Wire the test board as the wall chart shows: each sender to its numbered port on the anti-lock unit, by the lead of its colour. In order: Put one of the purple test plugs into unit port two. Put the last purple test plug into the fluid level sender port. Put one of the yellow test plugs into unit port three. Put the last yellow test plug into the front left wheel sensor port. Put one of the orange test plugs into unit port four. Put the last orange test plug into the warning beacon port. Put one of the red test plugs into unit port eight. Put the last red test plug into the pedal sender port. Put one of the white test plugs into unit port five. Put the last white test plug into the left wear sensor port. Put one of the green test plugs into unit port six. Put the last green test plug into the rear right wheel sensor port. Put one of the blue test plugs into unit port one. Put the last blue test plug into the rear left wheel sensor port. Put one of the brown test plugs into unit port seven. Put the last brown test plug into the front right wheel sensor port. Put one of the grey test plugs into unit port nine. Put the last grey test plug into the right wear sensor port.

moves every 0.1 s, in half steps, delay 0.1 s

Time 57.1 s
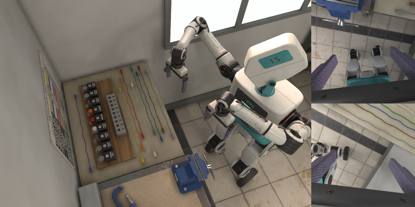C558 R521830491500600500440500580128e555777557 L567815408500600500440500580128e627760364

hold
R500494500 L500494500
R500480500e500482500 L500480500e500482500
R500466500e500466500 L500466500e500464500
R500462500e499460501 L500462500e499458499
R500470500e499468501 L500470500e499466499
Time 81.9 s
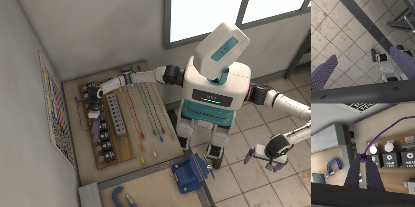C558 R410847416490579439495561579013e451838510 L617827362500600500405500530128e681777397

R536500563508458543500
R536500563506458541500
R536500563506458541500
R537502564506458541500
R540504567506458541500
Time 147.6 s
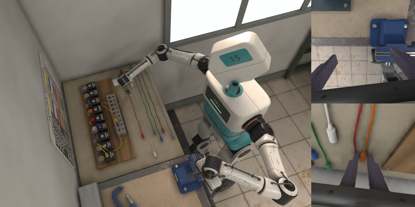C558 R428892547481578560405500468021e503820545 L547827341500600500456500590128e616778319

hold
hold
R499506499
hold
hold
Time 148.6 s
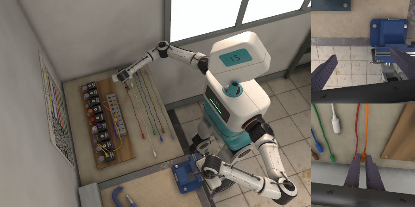C558 R429877545480583552403491477013e506814550 L547827341500600500456500590128e616778319

R491414467462530518500
R480428450460532519500
R468444439459534521500
R460462433459534521500
R456474429457532522500
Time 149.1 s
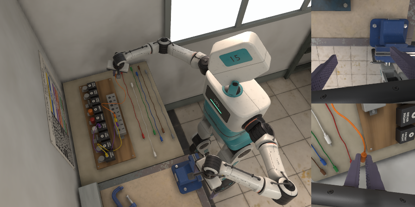C558 R423859531476594524405472515013e504810549 L547827341500600500456500590128e616778319

R456480429459532523500
R456482429459534523500
R456482429457534522500e499504496
R456482429457532522500e501506499
R456482429456532523500e499508499
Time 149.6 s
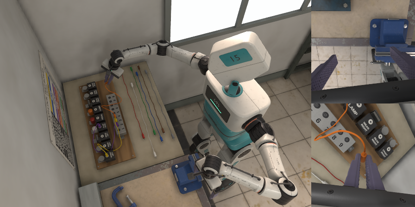C558 R410853511459591497423468556013e502811546 L547827341500600500456500590128e616778319

R456482426456532523500
R454482424457532522500
R454484424457532522500
R452498421459532521500
R453516426460532522500
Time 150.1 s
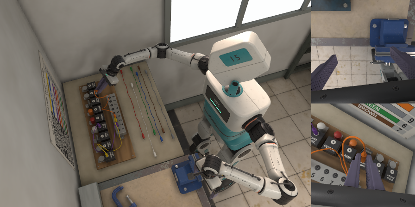C558 R398850490438576479451484586013e501817543 L547827341500600500456500590128e616778319

R466552444463530522500
R481580466467526518500
R493584484480514511500
R499574496
R500558500
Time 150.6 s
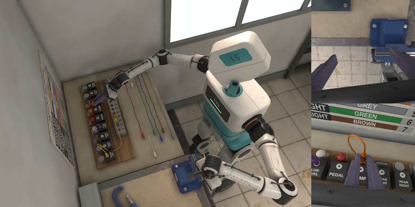C558 R392868481425562475469500595013e504828542 L547827341500600500456500590128e616778319

R501542501e501506499
R501522501
hold
R501502501
hold
hold
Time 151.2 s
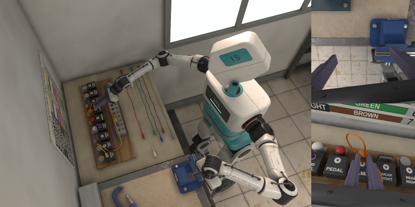C558 R393874482425562476469500595013e505829541 L547827341500600500456500590128e616778319

R499504501500502500500
R499508501
R500512500
R500514500
R500518500
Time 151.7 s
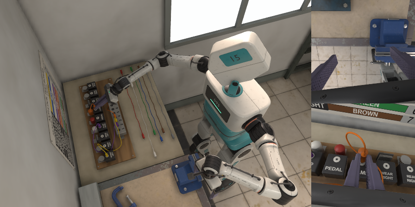C558 R392876482425562476470500595013e505830541 L547827341500600500456500590128e616778319

R503522500
R504532501501500496500
R504542501503500492500
R507548502504500490500
R507554502506500489500
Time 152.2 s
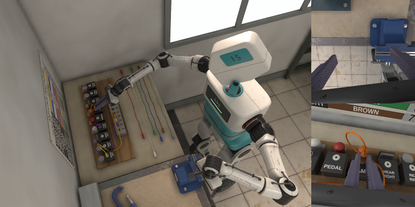C558 R392879482425561476470500595013e505832540 L547827341500600500456500590128e616778319

R510548502
R508542503
R504516501502500493500
R501494501500500497500
R501488501
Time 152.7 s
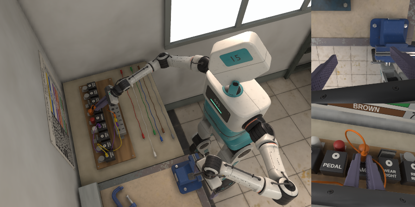C558 R392880482425562476470500595013e505832540 L547827341500600500455500590128e616778319

R501488501500500500500
hold
hold
R501498501500500500500
hold
hold
